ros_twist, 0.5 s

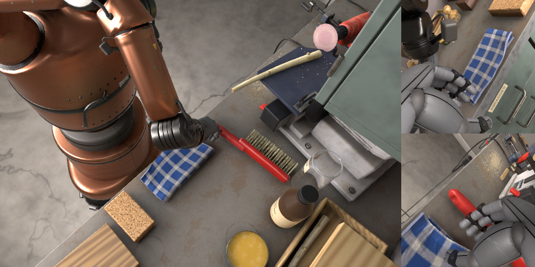R 507 60 918, 1 0 -100, 2 100 0, 31, tips 13 17 104, 18 61 105, 3 62 105, -11 62 102. L 372 33 993, -3 0 -100, -96 27 3, 32, tips 13 -17 104, 18 -62 105, 3 -61 105, -11 -62 102. Camera 725 -238 1630, -28 38 -88, 73 68 6

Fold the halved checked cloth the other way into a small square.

right_twist: {linear: {x: 0.000, y: 0.004, z: -0.052}, angular: {x: 0.00, y: 0.00, z: 0.00}}
right_gripper: {position: 0.032}
right_thumb: {thumb_x: 0.000, thumb_y: 0.000, thumb_z: 0.000}
right_index: {index_x: 0.000, index_y: 0.000, index_z: 0.000}
right_middle: {middle_x: 0.000, middle_y: 0.000, middle_z: 0.000}
right_ring: {ring_x: 0.000, ring_y: 0.000, ring_z: 0.000}
left_twist: {linear: {x: 0.000, y: 0.000, z: 0.000}, angular: {x: 0.00, y: 0.00, z: 0.00}}
left_gripper: {position: 0.032}
left_thumb: {thumb_x: 0.000, thumb_y: 0.000, thumb_z: 0.000}
left_index: {index_x: 0.000, index_y: 0.000, index_z: 0.000}
left_middle: {middle_x: 0.000, middle_y: 0.000, middle_z: 0.000}
left_ring: {ring_x: 0.000, ring_y: 0.000, ring_z: 0.000}
